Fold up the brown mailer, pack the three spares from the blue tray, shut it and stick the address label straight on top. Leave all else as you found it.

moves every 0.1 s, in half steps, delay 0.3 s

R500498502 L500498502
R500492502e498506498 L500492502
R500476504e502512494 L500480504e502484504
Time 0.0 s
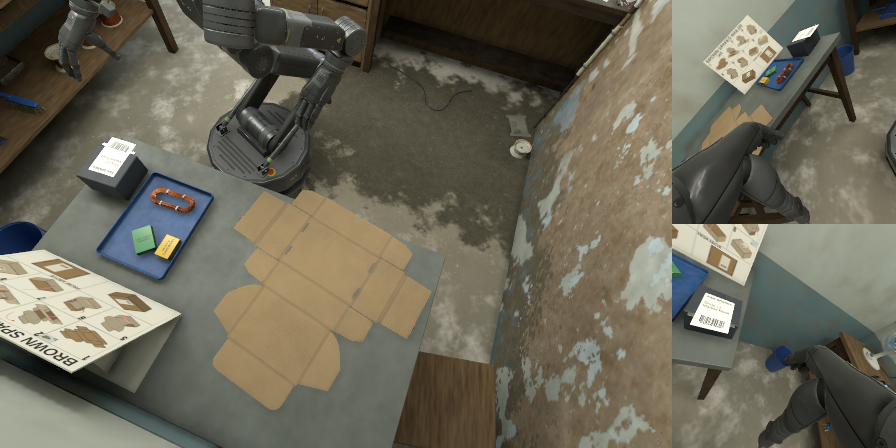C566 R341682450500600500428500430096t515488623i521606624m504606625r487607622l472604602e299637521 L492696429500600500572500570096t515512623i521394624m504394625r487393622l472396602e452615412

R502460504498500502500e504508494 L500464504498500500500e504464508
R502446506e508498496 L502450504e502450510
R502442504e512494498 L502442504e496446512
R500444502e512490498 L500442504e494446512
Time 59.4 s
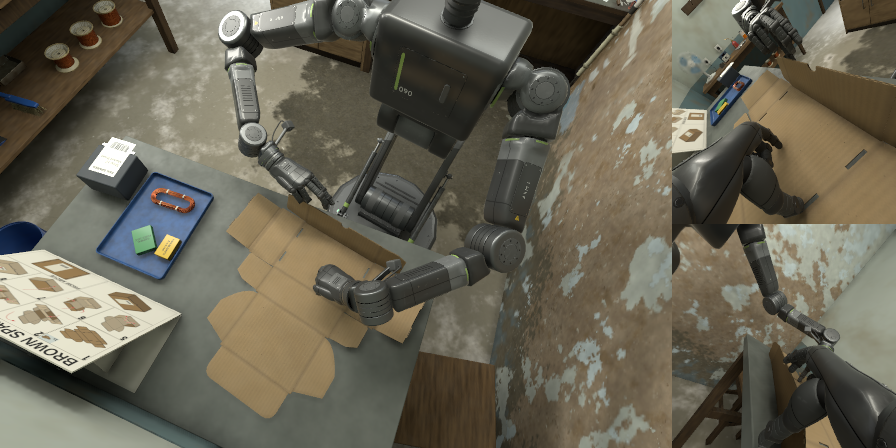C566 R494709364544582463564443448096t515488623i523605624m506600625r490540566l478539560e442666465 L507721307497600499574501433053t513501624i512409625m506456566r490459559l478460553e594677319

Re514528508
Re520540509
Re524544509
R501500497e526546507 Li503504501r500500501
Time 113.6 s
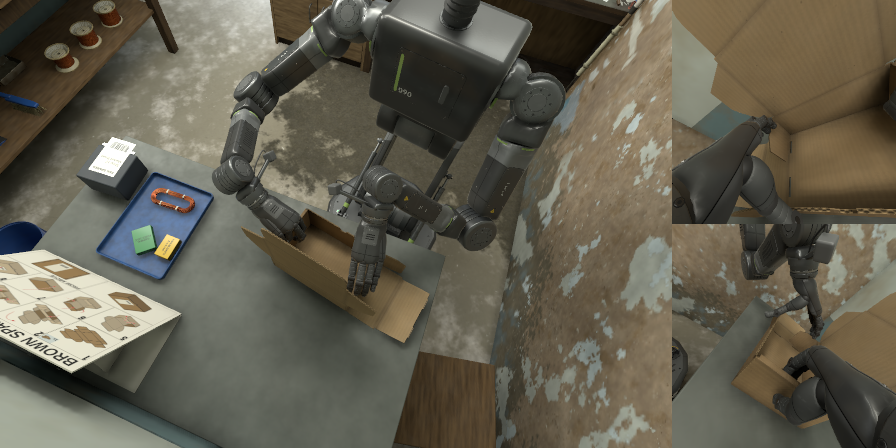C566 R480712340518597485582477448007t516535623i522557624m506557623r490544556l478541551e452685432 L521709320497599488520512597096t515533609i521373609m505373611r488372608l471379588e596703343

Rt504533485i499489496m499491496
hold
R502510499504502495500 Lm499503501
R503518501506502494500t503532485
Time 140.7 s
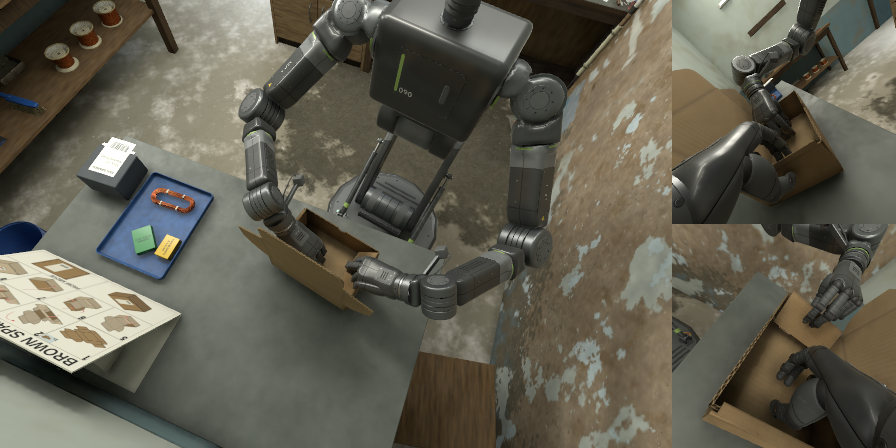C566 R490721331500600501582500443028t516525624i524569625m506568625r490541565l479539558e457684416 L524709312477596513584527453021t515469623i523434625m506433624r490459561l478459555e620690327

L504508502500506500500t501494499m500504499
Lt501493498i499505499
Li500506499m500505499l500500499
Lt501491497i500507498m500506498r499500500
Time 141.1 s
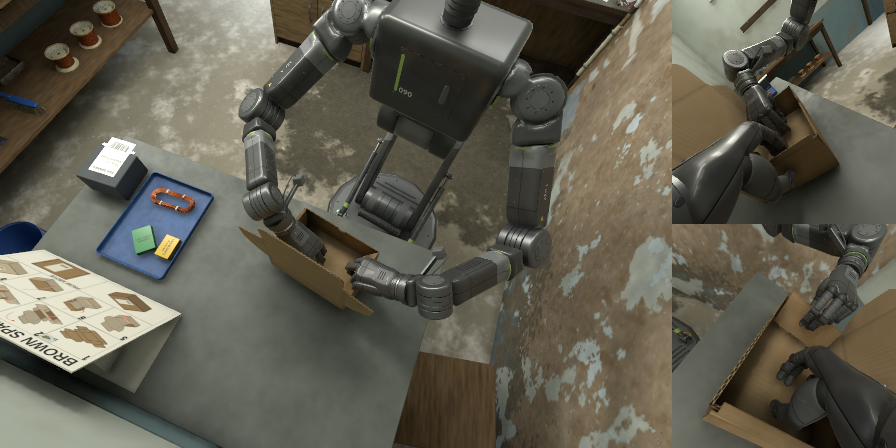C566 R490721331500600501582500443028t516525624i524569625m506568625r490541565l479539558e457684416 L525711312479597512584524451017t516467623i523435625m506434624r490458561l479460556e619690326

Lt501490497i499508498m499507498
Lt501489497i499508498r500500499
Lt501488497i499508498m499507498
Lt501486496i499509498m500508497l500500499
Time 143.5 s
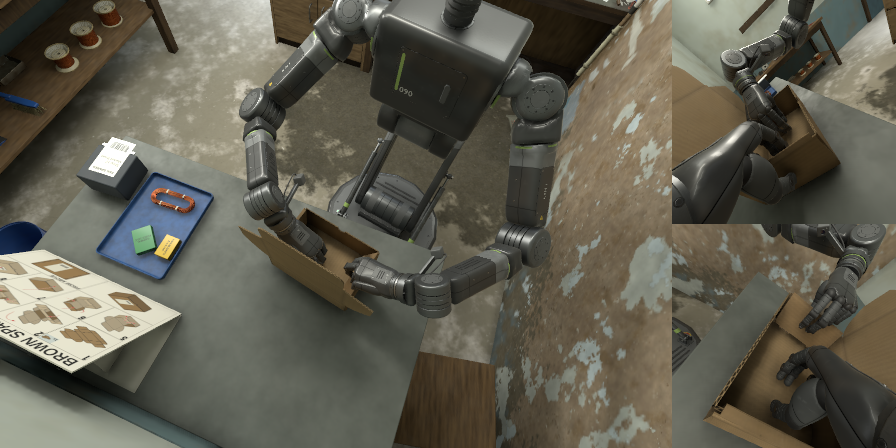C566 R491721331500600501582500443028t515526624i524569625m506568625r490541565l479539558e457684416 L524712312477597509583524450022t515471623i524434625m506434624r490457555l478460553e618690326

L501502502507502500500t504469486i498516494m500515494r500499499
Lm499512495r500499498l501499498
L501500502508500505500t504469486i498514495m499512495r499499498l501499498
L503500501513500518500r499499498l501499498
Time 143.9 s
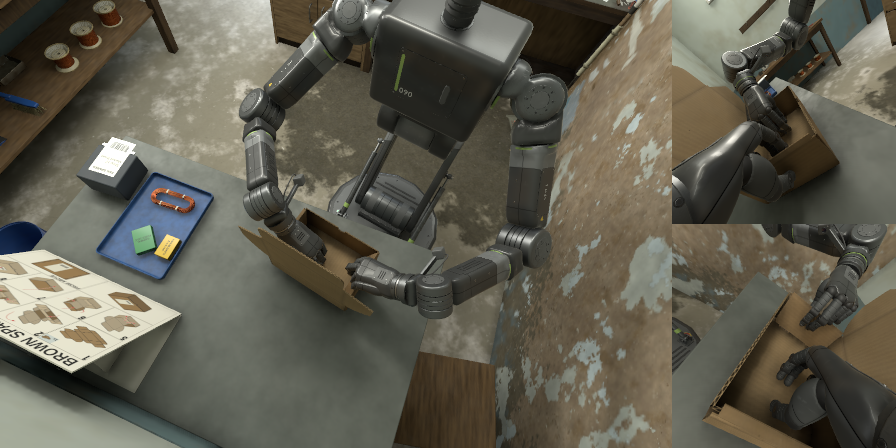C566 R491721331501600501582500443028t516525624i524569625m506568625r490541565l479539558e457685416 L524711312478597510583524450013t515466623i523439624m506438624r490459560l478461557e619690326

L504500500518500524500r500500498l500500498
L503500501513500518500r500500498l500500498
L499502503504500502500l500500498
L498508504494500487500
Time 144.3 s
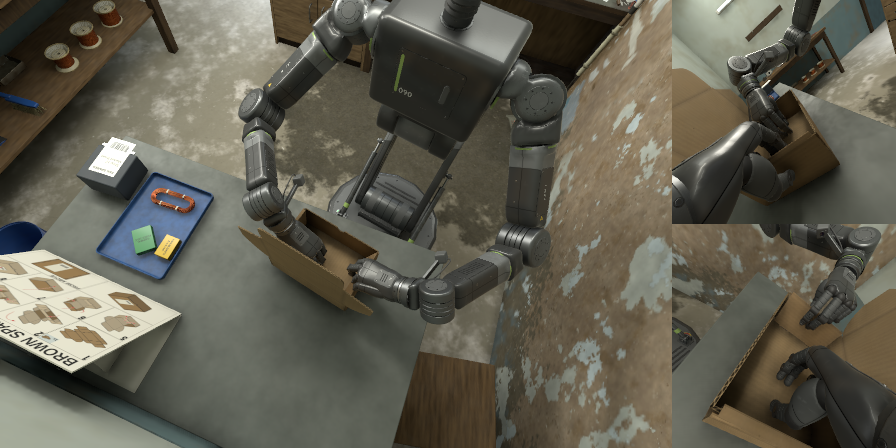C566 R490721331501600501582500443028t516525624i524569625m506568625r490541565l479539558e457684416 L525711312471595516581533451012t515465623i523439625m506438624r489456558l479460555e620691327

L498514504490498480500t504471487l500499498
L498520504490498480500
L498524504495500484500
hold
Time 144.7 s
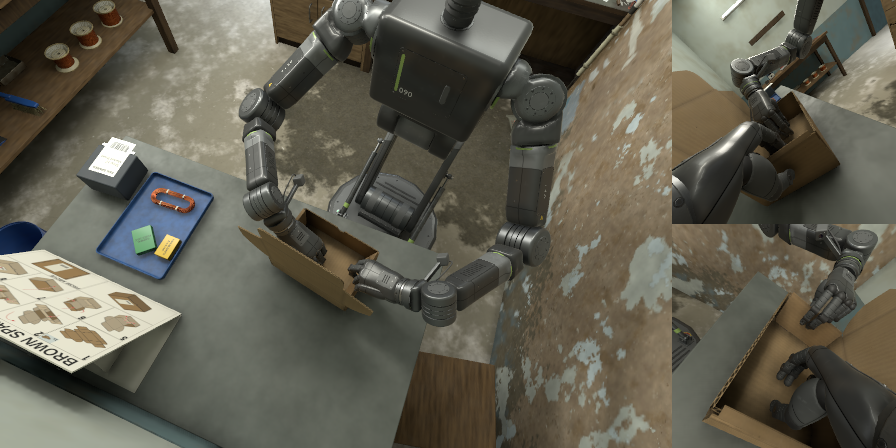C566 R490721331500600501582500443028t515525624i524569625m506568625r490541565l479539558e457684416 L525711311473595515581531451011t515464623i523439625m506438624r490456557l478460553e620692328

hold
hold
L499528506
L497530507t502478490i499509496m500508496r500501500
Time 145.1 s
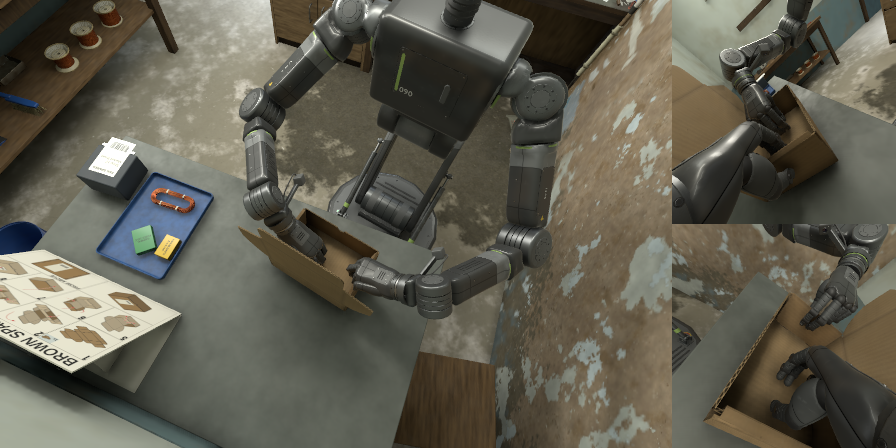C566 R491721331500600501582500443028t515525624i524569625m506568625r490541565l479539558e457684416 L525712311479597509584522450008t516463623i523441624m506440624r490456556l478459551e618690326

L495532508t502481492i499507497m500506497
Lt501484494i499506498m500505498
Lt501485494i499504498m499503498
Lt501486495i499504499
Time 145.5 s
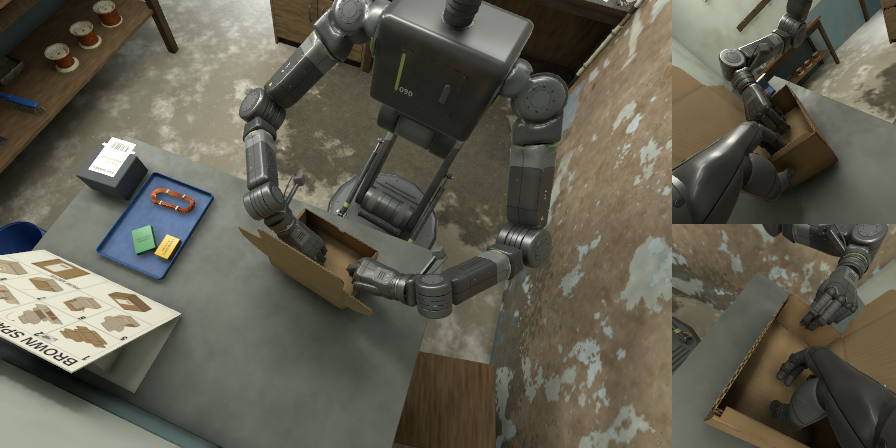C566 R491721331500600501582500443028t515525624i524569625m506568625r490541565l479539558e457684416 L525712311479597509583523450008t516464623i523442624m506441623r490456555l478459551e619690326

Lt501487496i499503499m500502499
Lt501488496m500502499
hold
Lt500490498i500501500m500501500
L499534506t500492498m500499500
Lt500493498i501500500
Lt500493498m500499500
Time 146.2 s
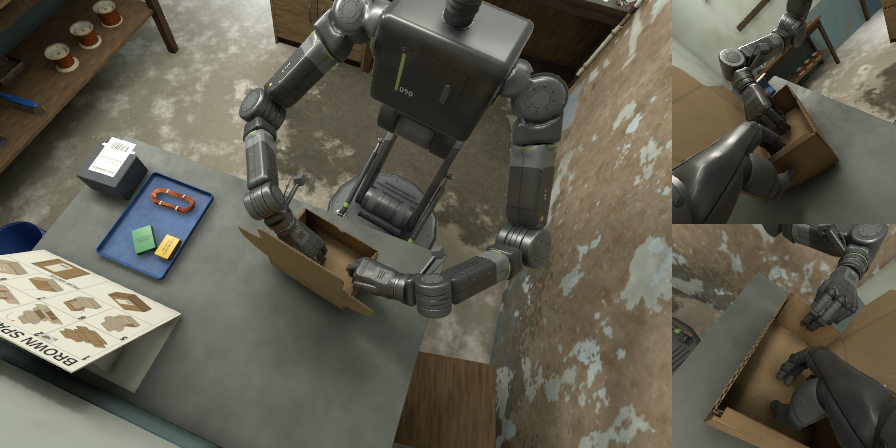C566 R491721331500600501582500443028t515525624i524569625m506568625r490541565l479539558e457684416 L524712311479597509584523450009t516465623i523442624m506441623r490456555l478459551e618690326

Lt500494498
Li499500500
hold
Lt500494499
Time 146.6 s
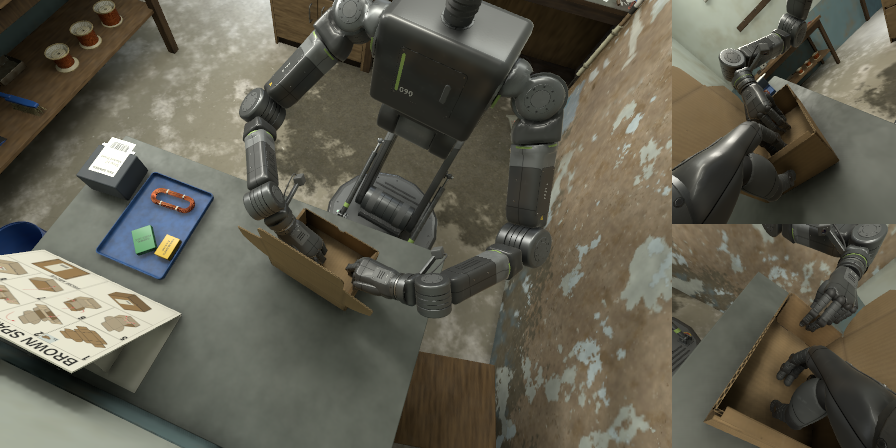C566 R491720331500600501582500443028t515525624i524569625m506568625r490541565l479539558e457684416 L524712311479597509583523450011t516466623i524441624m506440623r490456555l478459551e618690326

Lm500499500
hold
hold
hold
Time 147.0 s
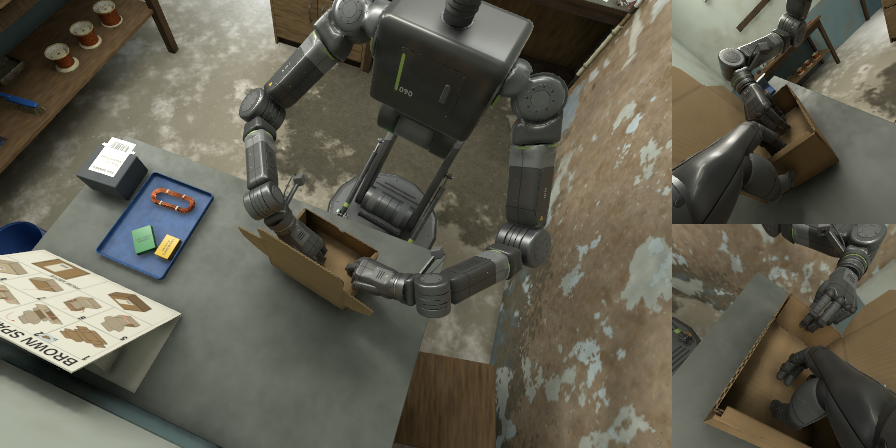C566 R491720331500600501582500443028t515525624i524569625m506568625r490541565l479539558e457685416 L524712312479597509583523450012t516467623i523440624m506439623r490456555l478459551e618690326

L503528505511500495500t501490497i500502499m500502500r500501501
L505526504513500494500t502480493i499507498m500507498r500501502l501500501
L503532505513500494500t504469486i498512495m499512495
L501538506t503476491i499509497m499508497r500501501
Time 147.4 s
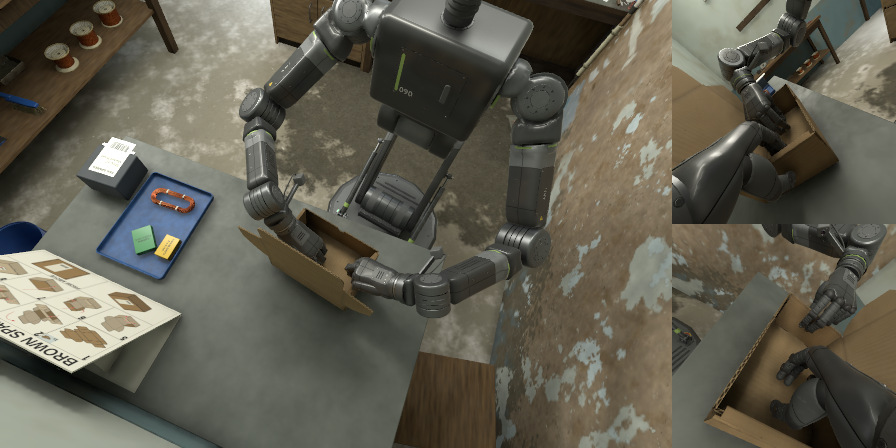C566 R491720331500600501582500443028t515525624i524569625m506568625r490541565l479539558e457684416 L524712312479597509583523450014t515468624i523440624m506439623r490456555l478459551e618690326

L501540506t501492498i500502499m500502499r500500501l500500499
L501542506t500501500i500498500m501498500r500499500
L501544506t500502500i500497500m501497500r500500501
L501544506t500502500i500497500m500496500r500501500
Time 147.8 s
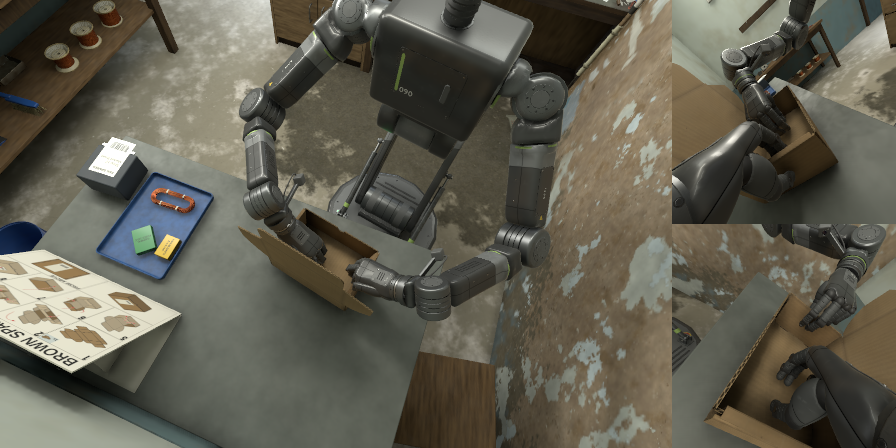C566 R491720331500600501582500443028t515525624i524569625m506568625r490541565l479539558e457684416 L524712312479597512583524450010t515467623i523442624m506441623r490456555l478459552e618690326

Lt500502500i500497501r500500501
L503542505t501497500i500501500m500501500l500500501
L505532504m500502500
L505522504t501499500i501499501m500499502r500503513l501502509
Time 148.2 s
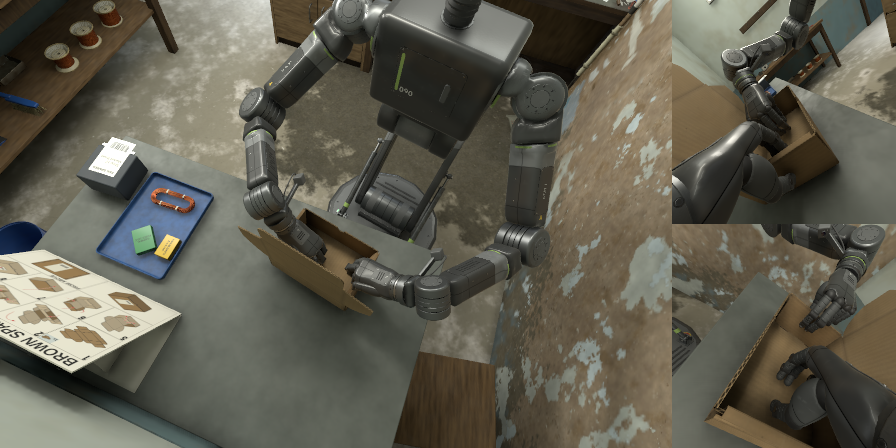C566 R491720331500600501582500443028t515525624i524569625m506569625r490541565l479539558e457684416 L524712312478597511583525451017t514471624i523439624m507438623r490456554l478459550e618690326

L505514504508500495500i501501501m500501502r500503512
L505510504511500498500t500501500m500502501
L502512503i500504500m500504500
L500514504506502499500t500499500i499500500m500501500
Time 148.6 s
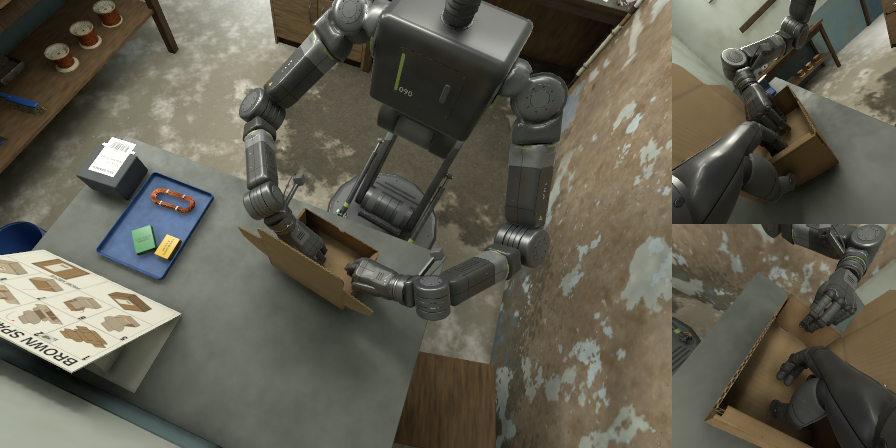C566 R491721331500600501582500443028t515525624i524569625m506568625r490541565l479539558e457685416 L524712312479597512584524451017t515470624i523439624m506438624r490457555l478460553e618690326

L502514503511502510500t501490498i499504499m500504498r500500502l501500499
L506514501517500520500t502479493i498509496m499509495r500499500l501500497
L504514500515500517500t503470487i498515494m499515493r500500497
L503514501508500505500t504469485m499513493r500500497l501500497
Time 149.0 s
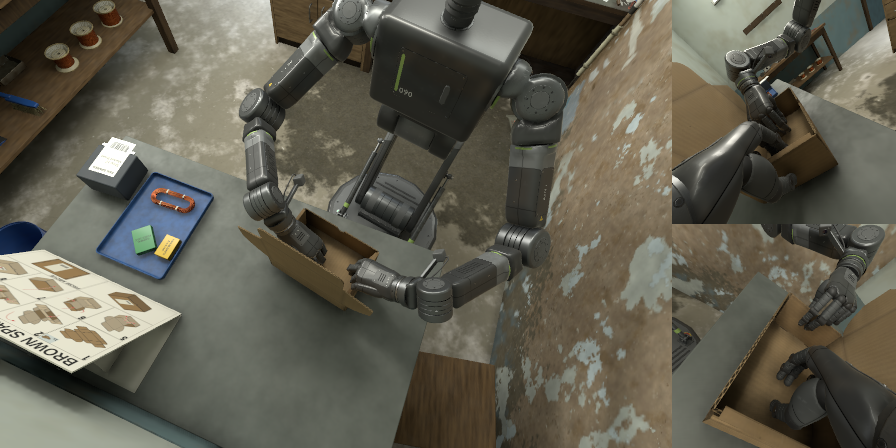C566 R491721331500600501582500443028t516525624i524569625m506568625r490541565l479539558e457684416 L525712312478596514583527452017t515471624i524440626m506439626r490460563l478461559e618691327

L499516503497500488500t504469486i498514494m499514493r500500497l501499498
L498522504492500476500l501499498
L499530506491500475500r500499498l500500498
L500536504495500480500r500499498l500500498
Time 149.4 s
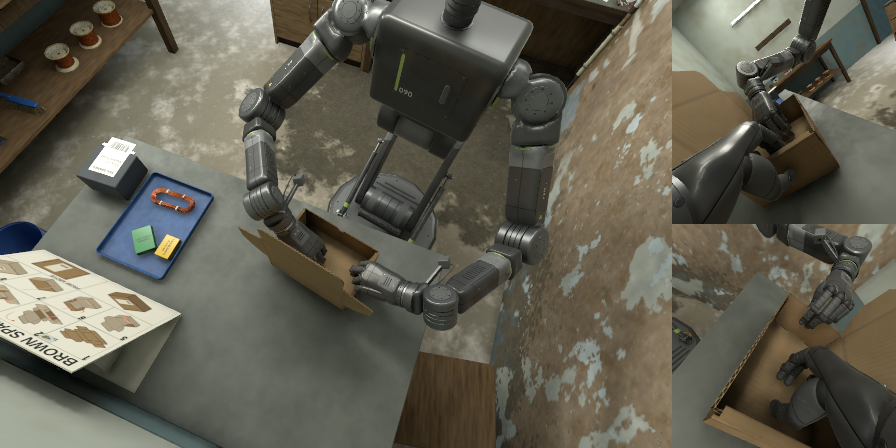C566 R490721331500600501582500443028t516525624i524569625m506568625r490541565l479539558e457684416 L525712312468592521580538454009t515466623i523443624m506442624r490458562l479461556e620693329

L500536504499502487500r500499498l500500498
L502536503
Lr500501499l500499499
hold
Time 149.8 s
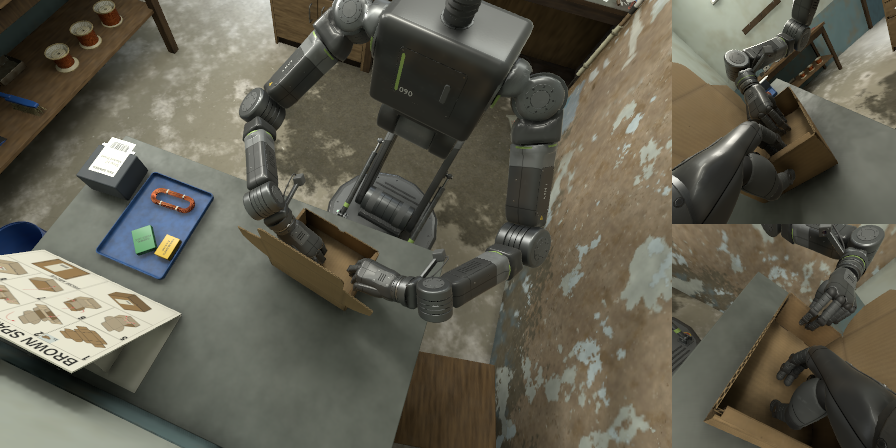C566 R491720331500600501582500443028t515525624i524569625m506568625r490541565l479539558e457684416 L525712312479597513584525452008t516465623i523443624m505442624r490456558l479460554e618690326

hold
L502540503t502475489i498510496m500510495l500499499
L500544507t502478491i498509497m500509496
Lt501481493i499507498m500507498
Lt501482494i499506498m500506498
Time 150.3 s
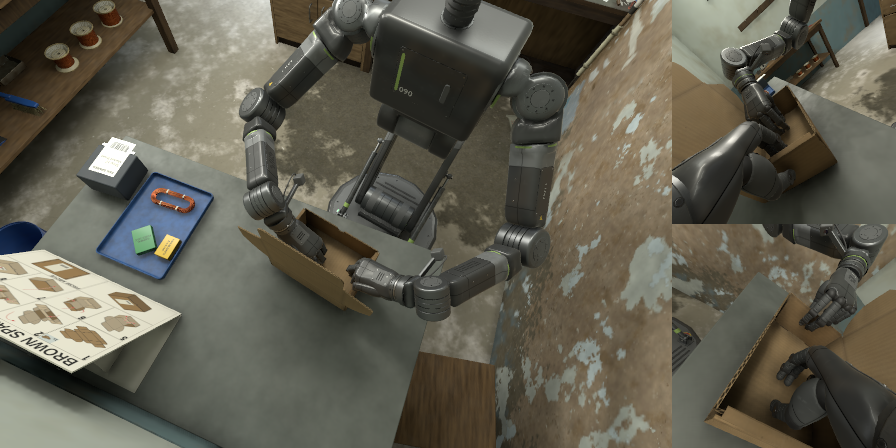C566 R491721331500600501582500443028t515525624i524569625m506568625r490541565l479539558e457684416 L525712312481597512584523450008t516465623i523443624m505443623r490456556l479459552e618690326

L501544506t501484494
Lt500485495i499505498m500505498
hold
Lt500485496i499504499
Lt500486496
Lt500488497i499503499m500503499
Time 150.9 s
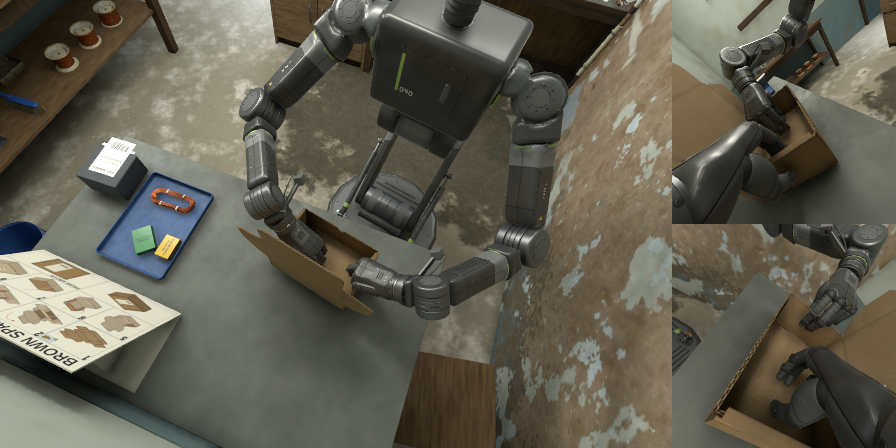C566 R491720331500600501582500443028t515525624i524569625m506568625r490541565l479539558e457685416 L524712312480597511584523450010t516468624i523443624m506443624r490456555l478458551e617690326

L503546505t500489497i500502499m500502499
Lt500491497
Lt500491498i500501500m500501500
Rt500499500m500501500r500499501l500500501 Lt499492498
L503546505
Rr500500501
hold
Lt499492498
Lt500489497i500502499m500502499
L505536504510500494500t501478492i499507497m500507496r500501502l501500501
L507530503511500495500t503468486i498513495m499512494
L505532504t503468486m499512494l500500501
L503538505t502475490i498510496m499510496r500501501
L503542505t501492498i499503499m500503499r500500501
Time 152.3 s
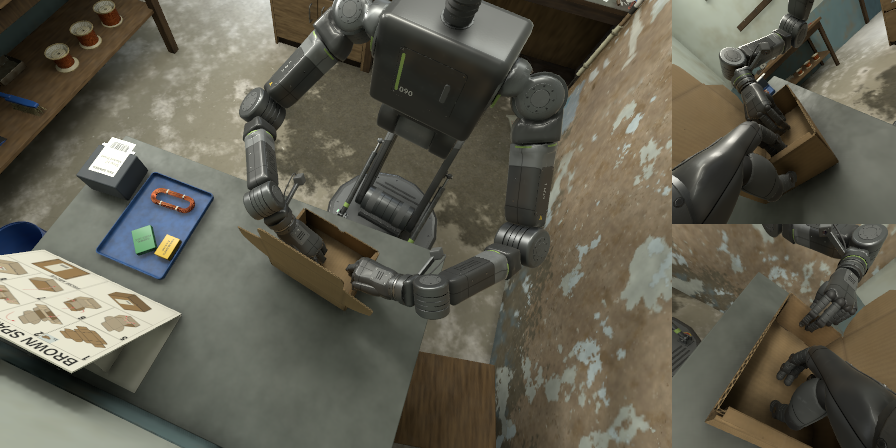C566 R491721331500600501582500443029t515525624i524569625m506569625r490540566l478539559e457685416 L524712312480597511584523450010t516468624i523444624m506443624r490456555l478458551e618690326

L501542506t500501500i500499500m501499500r500500501
L501544506t500502500i500498500m501498500r500500501l501500500
Lt500502500i500497500m500497500r500500501
Lt500501500i500497500m500497500r500500501
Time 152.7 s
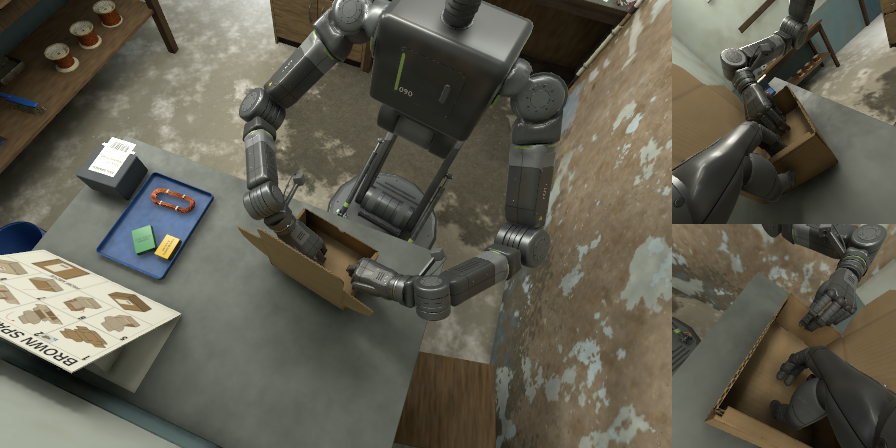C566 R491720331500600501582500443029t516525624i524569625m506569625r490540566l478539559e457684416 L524712312479597511583524450009t516467624i523444624m506443624r490456556l478459552e618690326

Lt500499500i500499500m500499500e503506505
L505532504
L507522503t499499500i500500501m500500501r500503512l500502508
L507514503510500496500i501502501m500502501
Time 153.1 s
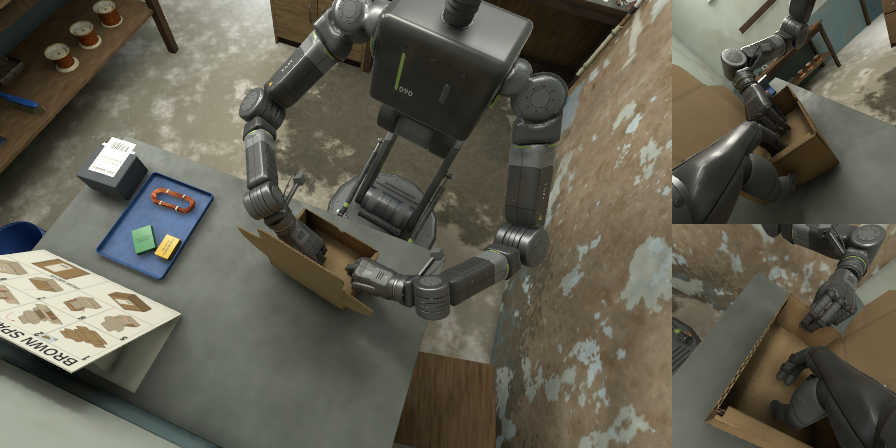C566 R491720331500600501582500443029t516525624i524569625m506569625r490540566l478539559e457684416 L524712312478597511583524450016t516471624i523441624m506440624r490456555l478459551e618690326

Rt499500500 L507512503509500499500m500503501
L502512503m500501500r499500506
L500514504506502499500t500491498i499504498m499503498r499500503l501500500
Rt499500501 L502514503512502509500t502479494i498510496m499509495r500499500l501500498
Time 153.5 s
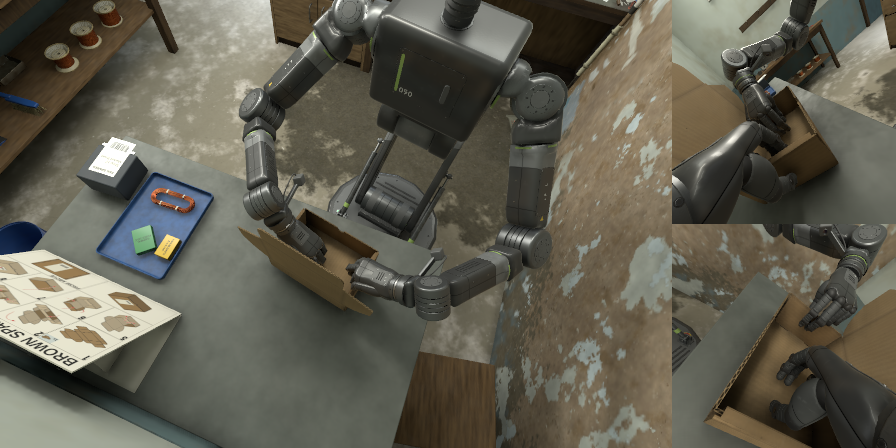C566 R491721331500600501582500443030t516524624i524569625m506569625r490540566l478539559e457685416 L525712312479597513584524451016t516471624i524441625m507440625r491460560l478461557e619690326

L506514501519500519500t503470488i497515494m499514493r500499498
L506514501515500517500t504470486i497516493m499515492r500499497l501500497
Rt499499500 L501514502508500505500t504470485m499512494r500500497
L498516504497500488500t504471486m499513494r500500497l501500498
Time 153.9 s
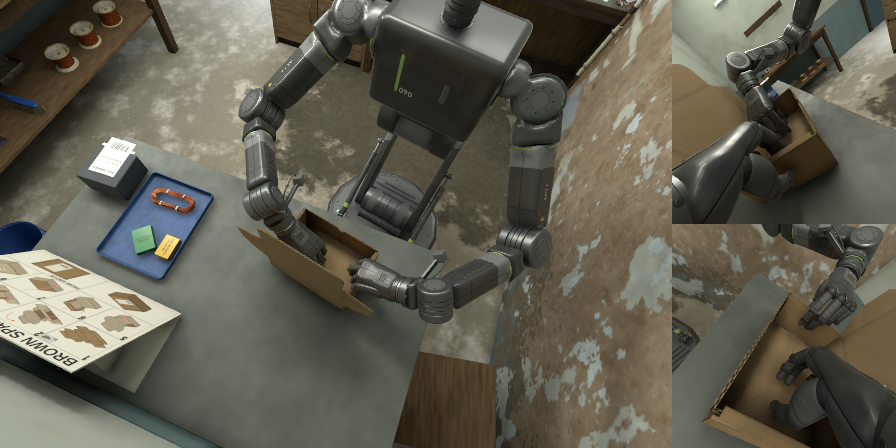C566 R490720331501600501582500443029t515525624i524569625m506569625r490540566l478539559e457685416 L525711312475596516583530452010t515466623i524442625m506441625r490460563l479461559e619691327

L497522507491500478500r500500497l500500498
Rt499499500 L497530507492500476500i496514494r500499497l500500498
L499534506496502482500
Rt499498500 L500536504499502487500r500500498l500499498
